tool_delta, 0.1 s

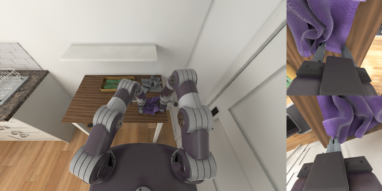R 157 771 448, 0 100 1, 20 -1 98, 4. L -13 827 487, 1 100 8, -19 8 -98, 54. Base. Head 0 52. Camera 844, 0 79 61, 100 0 0

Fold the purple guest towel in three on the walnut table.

R500500500500500500498 L499500502498500500500 B500500500
